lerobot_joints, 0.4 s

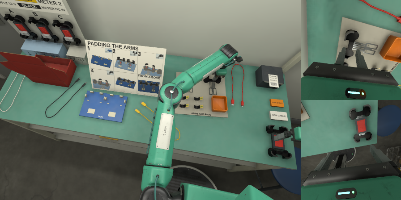R joints 117 66 -92 130 113 -99 66, 403 -283 204, 0 1 -100, 0 -100 -1, 110. L joints 92 5 -94 48 -86 89 -37, 757 23 63, 0 0 -100, -98 -18 0, 30. Torso joints 553. Base. Camera 145 271 996, 38 9 -92, 20 -98 -1
{"right_j1.pos": 116.7, "right_j2.pos": 66.0, "right_j3.pos": -92.2, "right_j4.pos": 130.0, "right_j5.pos": 112.8, "right_j6.pos": -99.1, "right_j7.pos": 65.9, "right_grip.pos": 100, "left_j1.pos": 92.5, "left_j2.pos": 4.8, "left_j3.pos": -93.7, "left_j4.pos": 48.0, "left_j5.pos": -85.8, "left_j6.pos": 89.0, "left_j7.pos": -36.6, "left_grip.pos": 27, "t1.pos": 552.8, "forward.pos": 0.0, "left.pos": 0.0, "turn_left.pos": 0.0}

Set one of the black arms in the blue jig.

{"right_j1.pos": 116.7, "right_j2.pos": 66.0, "right_j3.pos": -92.2, "right_j4.pos": 130.0, "right_j5.pos": 112.8, "right_j6.pos": -99.1, "right_j7.pos": 65.9, "right_grip.pos": 100, "left_j1.pos": 91.5, "left_j2.pos": 4.4, "left_j3.pos": -94.0, "left_j4.pos": 47.4, "left_j5.pos": -86.2, "left_j6.pos": 88.2, "left_j7.pos": -38.2, "left_grip.pos": 27, "t1.pos": 552.8, "forward.pos": 0.0, "left.pos": -0.2, "turn_left.pos": 0.0}
